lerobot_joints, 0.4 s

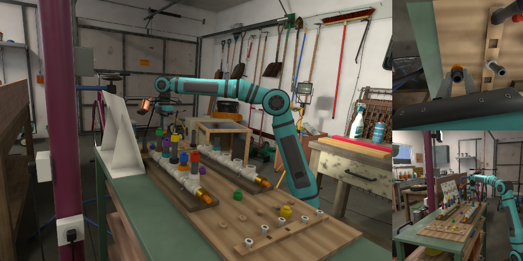R joints 47 17 72 0 90 -55, 586 -568 112, 0 0 -100, -13 99 0, 25. Camera 1126 525 376, -55 -80 -22, -83 55 6
{"j1.pos": 47.2, "j2.pos": 17.4, "j3.pos": 72.5, "j4.pos": -0.2, "j5.pos": 89.8, "j6.pos": -54.6, "grip.pos": 23}

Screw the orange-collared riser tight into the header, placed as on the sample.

{"j1.pos": 42.6, "j2.pos": 9.8, "j3.pos": 77.4, "j4.pos": -0.2, "j5.pos": 92.9, "j6.pos": -78.0, "grip.pos": 0}
